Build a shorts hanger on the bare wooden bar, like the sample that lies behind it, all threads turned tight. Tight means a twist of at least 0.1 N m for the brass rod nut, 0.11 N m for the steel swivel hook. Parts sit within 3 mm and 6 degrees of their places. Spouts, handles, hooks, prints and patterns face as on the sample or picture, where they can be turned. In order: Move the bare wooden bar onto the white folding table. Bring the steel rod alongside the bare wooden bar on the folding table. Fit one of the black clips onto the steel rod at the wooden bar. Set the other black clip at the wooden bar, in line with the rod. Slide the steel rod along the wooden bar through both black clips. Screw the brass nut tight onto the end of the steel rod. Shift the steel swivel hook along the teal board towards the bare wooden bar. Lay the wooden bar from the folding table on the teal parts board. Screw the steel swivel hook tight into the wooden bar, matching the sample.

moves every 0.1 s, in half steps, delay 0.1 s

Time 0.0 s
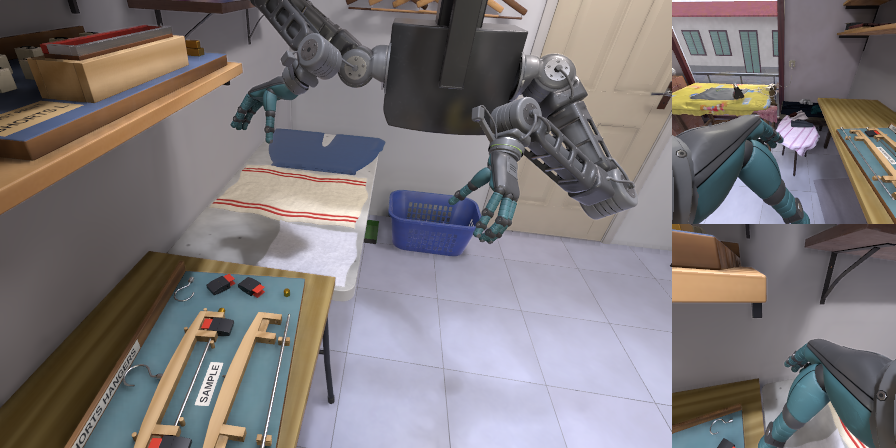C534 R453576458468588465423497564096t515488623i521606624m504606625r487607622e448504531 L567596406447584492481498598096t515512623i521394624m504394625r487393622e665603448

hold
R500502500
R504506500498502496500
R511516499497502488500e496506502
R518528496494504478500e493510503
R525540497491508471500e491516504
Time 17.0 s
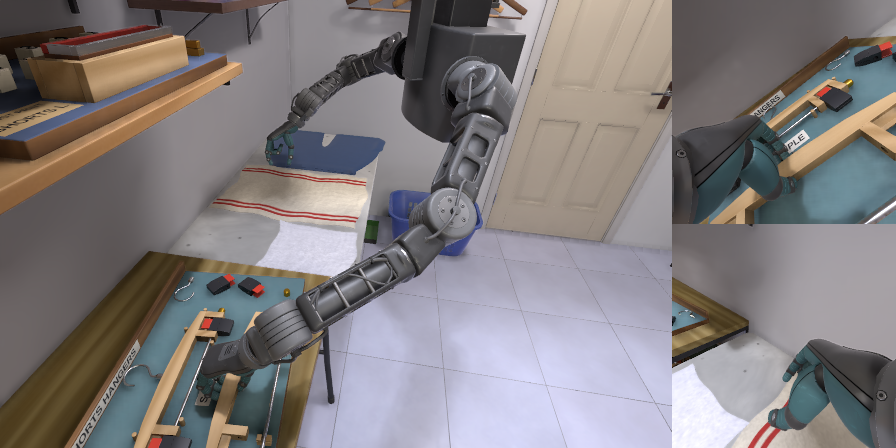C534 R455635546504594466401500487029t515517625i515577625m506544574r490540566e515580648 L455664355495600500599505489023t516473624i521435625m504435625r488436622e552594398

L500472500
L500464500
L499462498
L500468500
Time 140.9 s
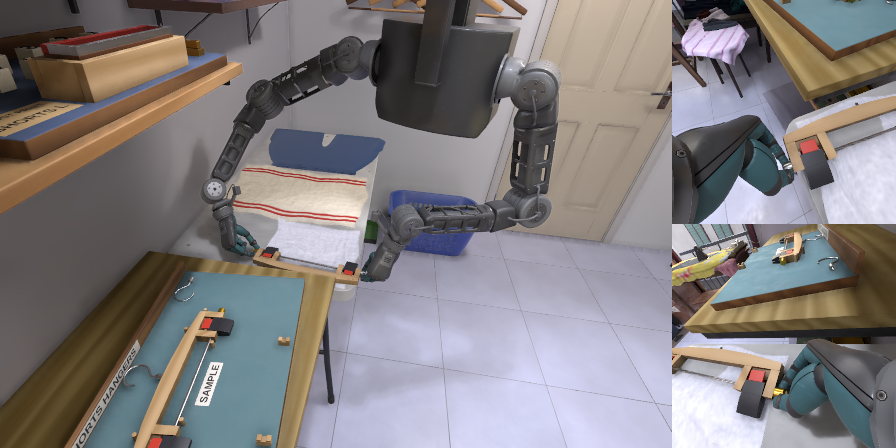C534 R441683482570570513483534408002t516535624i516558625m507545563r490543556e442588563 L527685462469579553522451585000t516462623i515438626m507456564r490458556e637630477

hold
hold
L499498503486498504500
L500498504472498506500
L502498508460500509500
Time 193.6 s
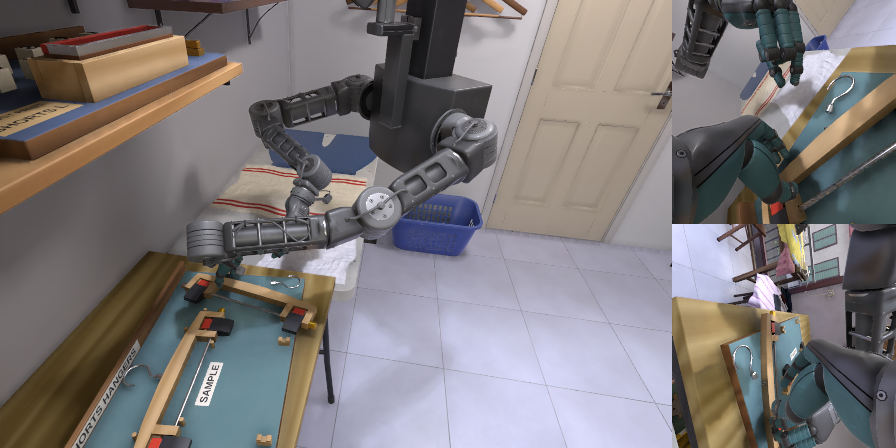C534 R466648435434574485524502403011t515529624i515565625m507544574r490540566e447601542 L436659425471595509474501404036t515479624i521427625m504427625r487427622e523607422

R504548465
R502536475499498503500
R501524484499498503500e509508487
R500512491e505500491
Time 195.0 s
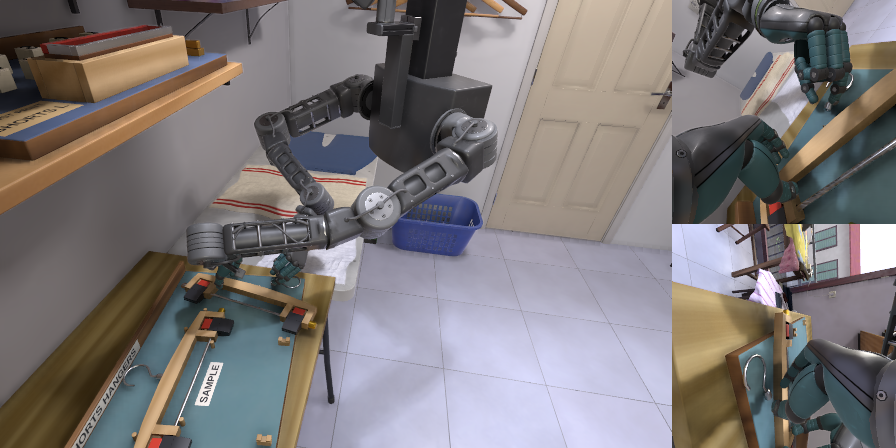C534 R467659427432571483524500403011t515529624i515565625m507544574r490540566e451607538 L436660425471595509473501404036t515479624i521427625m504427625r487427622e523607423

R501520502496502500500 L501516502501502502500
R499518503496502500500 L501512502
R501516502496500500500
R500510500
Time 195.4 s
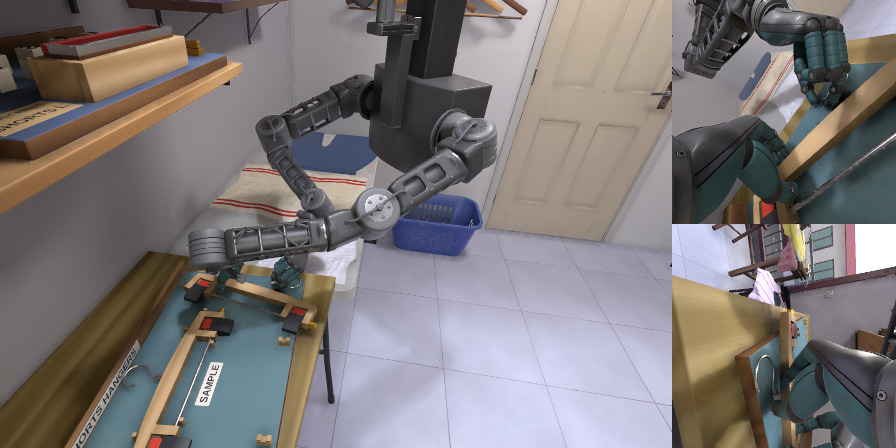C534 R467664428431570481523497403011t515529624i515565625m507544574r490540566e452610539 L436664425471595510472501404036t515479624i521427625m504427625r487427622e523608423

R500504500498500501500
hold
hold
Lt500495500i500504500m500505500r500505500
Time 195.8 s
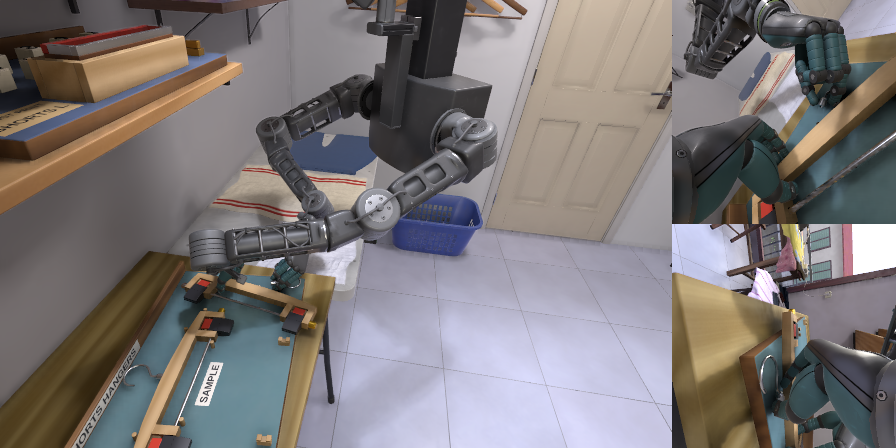C534 R467664428431570480523496403011t514529624i515565625m507544574r490540566e452611539 L436664425471595510472501404036t515479624i521427625m504427625r487427622e523608423

hold
Lt500495500i500504500m500505500r500506500
Rt501500501 Lt500496500i500504500m500505500r500506500
Lt500496500i500504500m500505500r500506500
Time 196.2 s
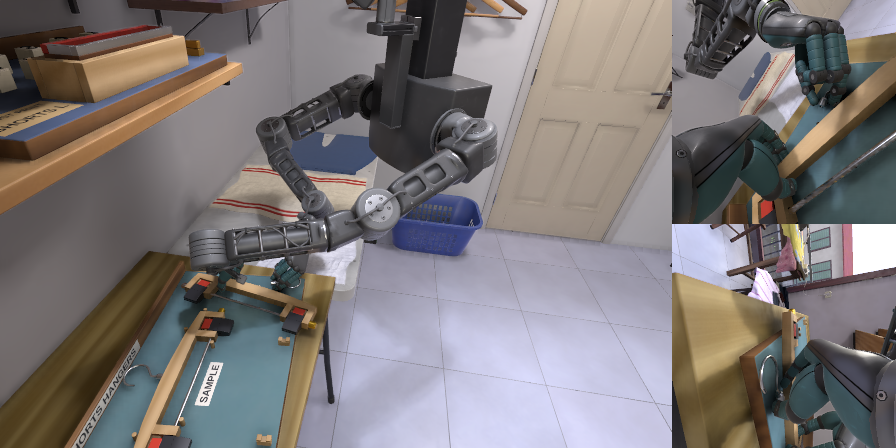C534 R467664428431570480523496403011t514529624i515565625m507544574r490540566e452611539 L436664425471595510472501404025t515473624i521433625m504433625r487435622e523608423

Lt500496500i500504500m500505500r500506500
Lt500499500i499500500m500501500r500503500
Rt502500500 Lt501488496i500505498m500503498r500502499
Lt502476492i500512496m500506497r500502499
Lt503469488i500516495m500509496r501504499
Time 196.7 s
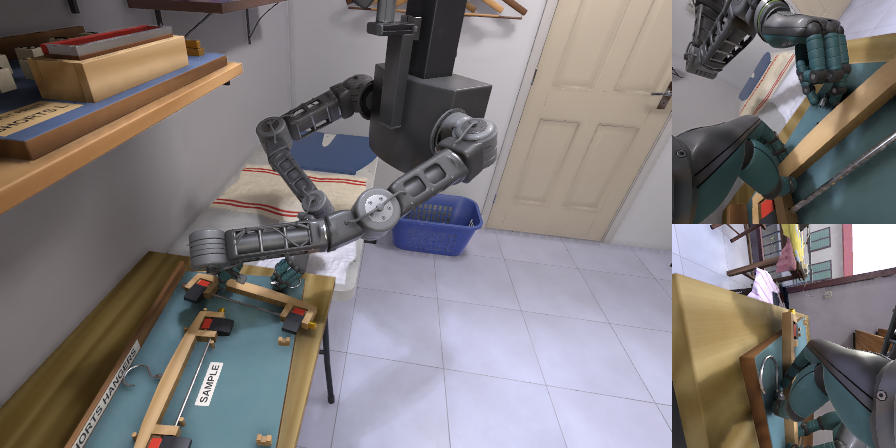C534 R467664428431570480523496403011t514529625i515565625m507544574r490540566e452611539 L436664425470595510472501404021t515471624i521435625m504435625r487439622e523608423

L500500500t503471488r501504499
Lt503471488i499516495m501510496r501505498
hold
Rt502499500
Lt503471488r500502499
hold
hold
Rt502500500
Rt503500500 L503502501
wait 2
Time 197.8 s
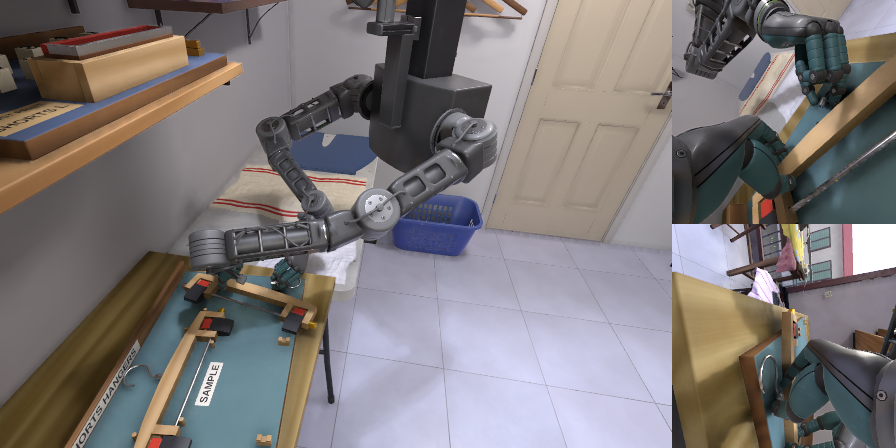C534 R467664428431570480523496403011t515529624i515565625m507544574r490540566e452611539 L436664425470595510472501404019t515470624i522435625m505435625r488440621e523609423

hold
R500504500t501505500i501495500
Rt500505500
R500506500t500505500i500495500
Rt500506500i500495500 Li499517494r500501500
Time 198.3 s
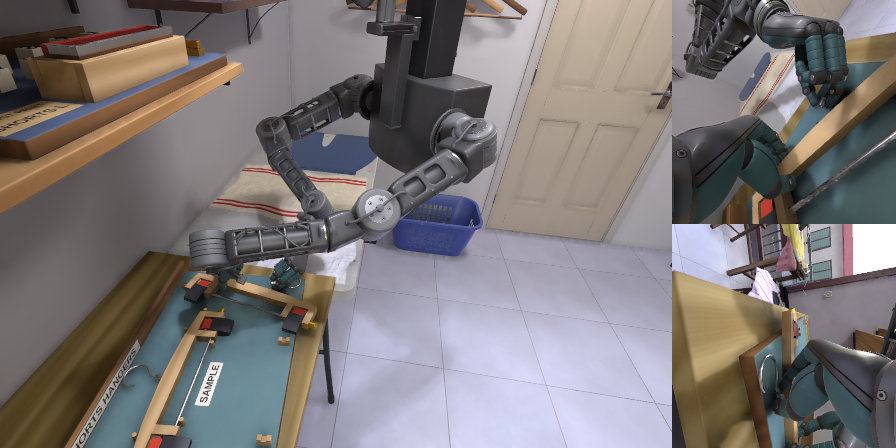C534 R467664428431570481523496403006t514531625i516561625m507544574r490540566e452611539 L436664425470595510472501404019t515470624i522435625m505435625r488440621e523609423

Rt501506500i500495500
Rt502506500i501494500
Rt502503499i501497499
Rt502507497i501493497m500500499r500500499
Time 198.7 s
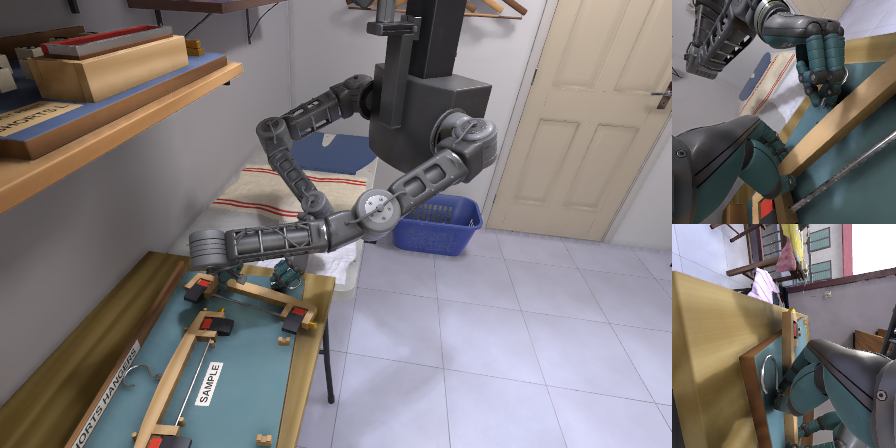C534 R467664427431570480524496403002t514535625i516558626m507544574r490540566e452611539 L436664425470595510472501404019t515470624i522435625m505435625r487440621e523609423

Rt502511496i502489496m500500497r500500497
Rt502513496i502487495
Rm500500497r500500497
Rm500500497r500500497
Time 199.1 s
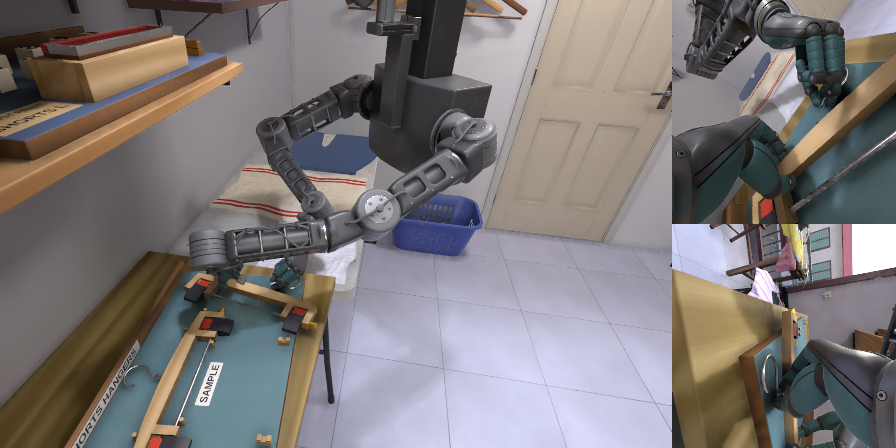C534 R466664427431570480523496403000t513536624i516557625m507544571r490540563e452611539 L436664425470595510472501404019t515470624i522435625m505435625r487440621e524609423

Rt503511497i502488496m500500497
Rm500500497r500500497
hold
Rm500500497r500501497
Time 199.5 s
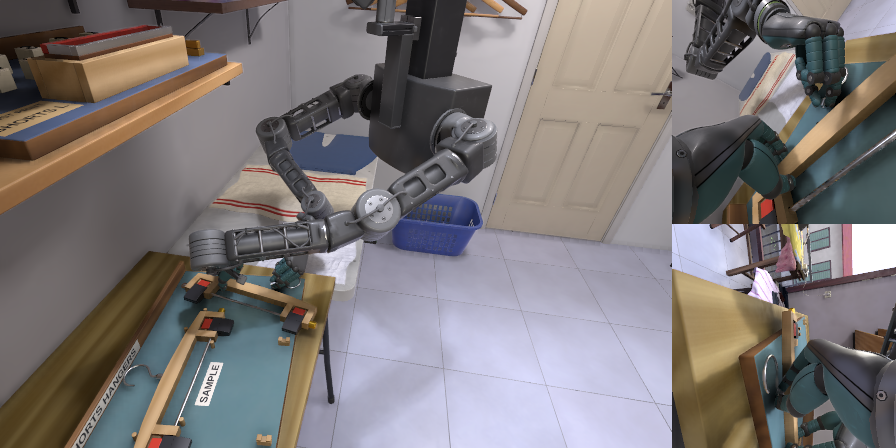C534 R466664427431570480523496403000t513536624i516557626m507544568r490541560e452611539 L436664425470595510472501404019t515470624i522435625m505435625r487440621e524609423

hold
R501502502m500500497r500501498
hold
R501500502m500501498r500501499
R501498502500496500500
